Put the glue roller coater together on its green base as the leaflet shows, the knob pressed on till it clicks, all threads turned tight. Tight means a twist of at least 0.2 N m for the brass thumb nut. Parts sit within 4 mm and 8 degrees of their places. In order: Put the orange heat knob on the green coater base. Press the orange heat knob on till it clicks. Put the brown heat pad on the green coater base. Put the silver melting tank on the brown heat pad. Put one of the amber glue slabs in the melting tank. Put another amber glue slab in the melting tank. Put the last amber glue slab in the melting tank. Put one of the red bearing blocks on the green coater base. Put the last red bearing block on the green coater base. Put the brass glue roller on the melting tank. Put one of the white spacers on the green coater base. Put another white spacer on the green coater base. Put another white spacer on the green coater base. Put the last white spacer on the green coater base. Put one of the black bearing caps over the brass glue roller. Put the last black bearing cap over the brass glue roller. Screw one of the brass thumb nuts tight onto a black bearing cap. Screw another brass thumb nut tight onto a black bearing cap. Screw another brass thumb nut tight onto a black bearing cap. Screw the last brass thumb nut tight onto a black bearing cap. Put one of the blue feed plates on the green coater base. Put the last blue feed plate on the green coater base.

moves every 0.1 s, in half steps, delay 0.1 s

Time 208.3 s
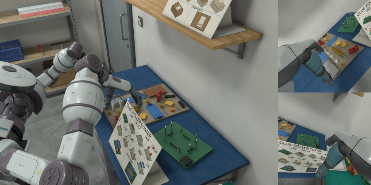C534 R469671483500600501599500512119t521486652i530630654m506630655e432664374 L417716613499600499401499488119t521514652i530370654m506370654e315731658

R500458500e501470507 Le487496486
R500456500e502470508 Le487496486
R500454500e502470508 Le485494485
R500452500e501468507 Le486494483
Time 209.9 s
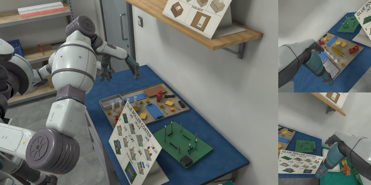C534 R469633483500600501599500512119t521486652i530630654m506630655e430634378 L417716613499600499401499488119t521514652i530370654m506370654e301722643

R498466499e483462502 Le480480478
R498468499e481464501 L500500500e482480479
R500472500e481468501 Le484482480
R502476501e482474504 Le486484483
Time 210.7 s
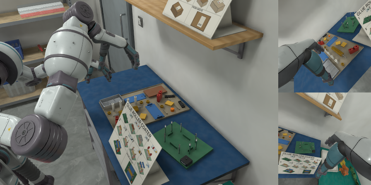C534 R469621483500600501599500512119t521486652i530630654m506630655e423622379 L417716614499600499401499488119t521514652i530370654m506370654e294715635

R500488500500500500500e494496506
Re498502508
R503498499
R503498499500500500500
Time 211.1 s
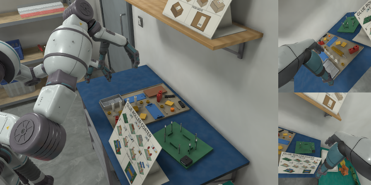C534 R469620483500600501599500512119t521486652i530630654m506630655e422622381 L417716614499600499401499488119t521514652i530370654m506370654e293714634

hold
hold
hold
hold
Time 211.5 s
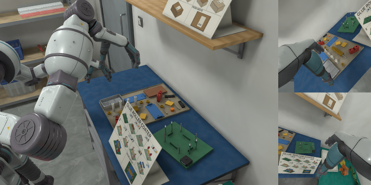C534 R470620483499600501599500512119t521486652i530630654m506630655e422622381 L417716614499600499401499488119t521514652i530370654m506370654e293714634

hold
B501503496
B502508489
B504513481
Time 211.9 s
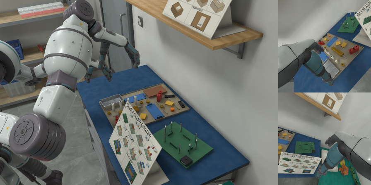C534 R470620482500600501599500511119t521486652i530630654m506630655e422622381 L418715613499600500401499489119t521514652i530370654m506370654e294714635

B506518474
B508523467
B509528461
B510531457
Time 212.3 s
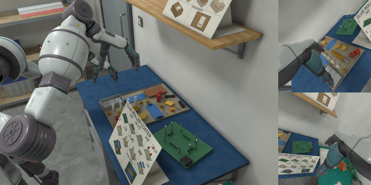C534 R470620478500600501600500503119t521486652i530630654m506630655e415622380 L430716612499600500400499498119t521514652i530370654m506370654e306714643

B511533454
B512534451
B512535449
B512536449
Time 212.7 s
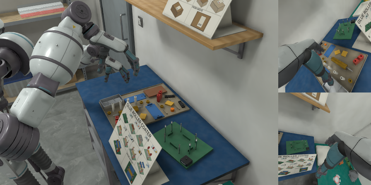C534 R471620470500600501599500488119t521486652i530630654m506630655e402622381 L450716609499600500401499512119t521514652i530370654m506370654e331714656

B512535450
B512533453
B511530457
B509527461
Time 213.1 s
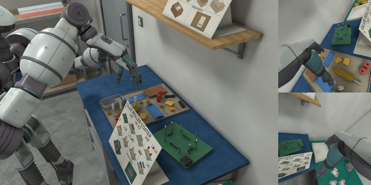C534 R470620462500600501597500474119t521486652i530630654m506630655e388622384 L470716602499600500404499526119t521514652i530370654m506370654e360714667

B507523466
B506519473
B504514481
L498498498 B502508488
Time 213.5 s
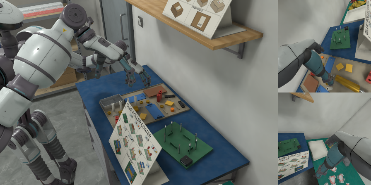C534 R469620456500600501594500465119t521486652i530630654m506630655e379622387 L482716596499600500406499535119t521514652i530370654m506370654e381714671

hold
hold
hold
hold
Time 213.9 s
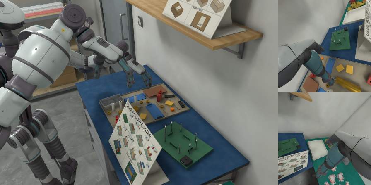C534 R468620455500600501593500464119t521486652i530630654m506630655e378622388 L484716595499600500407499537119t521514652i530370654m506370654e385714672

hold
hold
Li499500500m500502500
Li497500500m500524498
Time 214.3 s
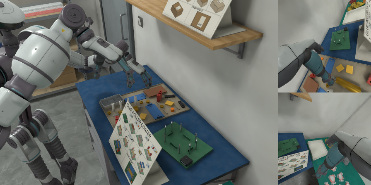C534 R468620455500600501593500464119t521486652i530630654m506630655e378622388 L484716595499600500407499537119t521514652i530370654m506370654e385714672

Li494500500m500554482
Li493500499m502565454
Lm503545449
Lm502519465
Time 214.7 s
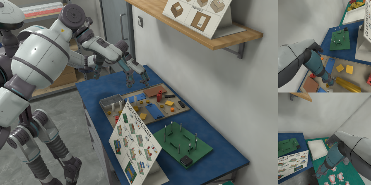C534 R468620455500600501593500464119t521486652i530630654m506630655e378622388 L484715595499600500407499537089t521514652i523373654m507436621e385714672

hold
Lm500502492
Li500501500m500500495
L514500502t500497501i500504501
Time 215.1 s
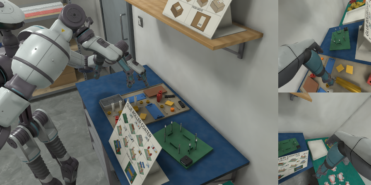C534 R468620455500600501593500464119t521486652i530630654m506630655e378622388 L484716595499600500407499537083t521514652i522375654m508446595e385714672

L538498506500504500500t500493501i500506500
L568498513500508500500t500490501i499506499
L596500519500510500500t500490501i500507499
L612502523500510498500t500490500i500508499
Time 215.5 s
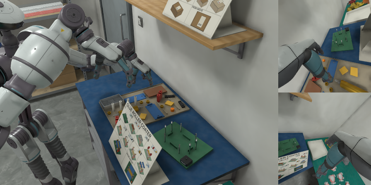C534 R468620455500600501593500464119t521486652i530630654m506630655e378622388 L494715597499600500408499540069t522505653i521385655m508446593e390712671

L622500527500512498500t500490500i500509500e572476481
L624502527500514498500t500490500i500510500e574478473
L622508527500512498500t500490500i500510500e572480467
L612528525500510496500t500490500i500510500
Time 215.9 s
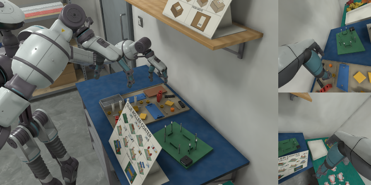C534 R468620455500600501593500464119t521486652i530630654m506630655e378622388 L520716602498600501413498549051t522492654i522397655m508446593e406706668

L596556521t500490500i500510500
L570584515500502498500t500490500i500505500
L544602508t500490500i500505500
L522606504500500496500t500498499i500505499m500500499
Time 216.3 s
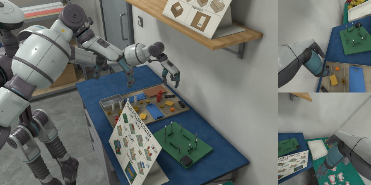C534 R468620455500600501593500464119t521486652i530630654m506630655e377622388 L538729606498600500415498552033t522480654i522407655m508446593e416705660

L506598502t501486497i503520496m500500497
L498582500t500499500i500502500m501500500
L498570498i499497501m500500501
L498554500t499503501i498492502
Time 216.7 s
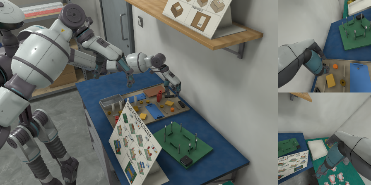C534 R468620455500600501593500464119t521486652i530630654m506630655e377622388 L540749607499600500415499552021t522472653i523416654m509446592e414712656

L500540500
L500522498
Li500499500
L500502502
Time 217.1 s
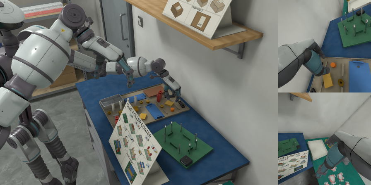C534 R468620455500600501593500464119t521486652i530630654m506630655e377622388 L540756607500600500415500552025t521474653i522411655m508446593e412715654

hold
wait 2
L500498498
Le502480520
Le506456542
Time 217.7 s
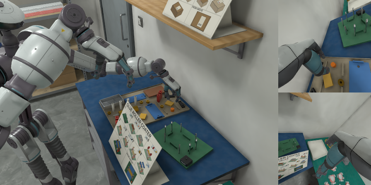C534 R468620455500600501593500464119t521486652i530630654m506630655e377622388 L540756607500600500415500552025t521474653i522411655m508446593e412715654

L500500500e510446548
Le510444544
L500500498e512444538
Le512442534
